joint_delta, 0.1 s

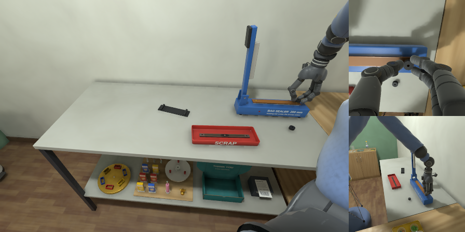R joints -29 142 -48 91 0 42 -116, 502 -927 103, 1 0 -100, -53 -85 0, 15, tips 0 -18 177, 15 17 178, -15 22 178. Torso joints 565. Camera 131 -44 590, 69 -32 -65, -42 -91 0

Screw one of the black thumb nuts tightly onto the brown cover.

R526479526498429498701485t500507497i500496498m500494498
